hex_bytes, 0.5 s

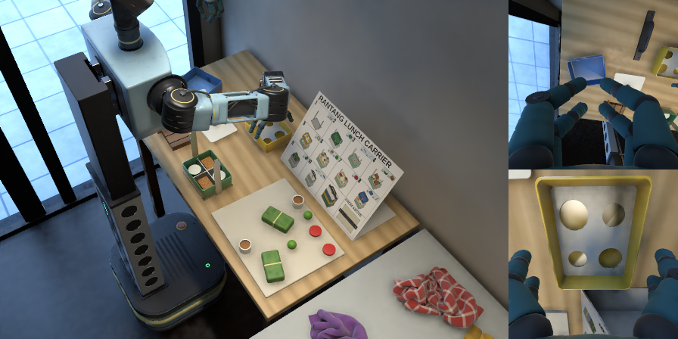R 65 1438 1363, 0 100 0, 83 0 56, 112, tips 19 -78 124, 19 78 124, -19 77 124, -19 -78 124. L -158 1167 1659, 0 100 0, 68 0 -74, 15, tips 19 15 131, 19 -15 131, -19 -15 131, -19 15 131. Base. Camera 2312, 0 78 63, 100 0 0

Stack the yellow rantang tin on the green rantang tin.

7FA7F78A5800800800000800800800800800800800800800800800800800800800800800800DE3800800800800800800800800800800800800800800800
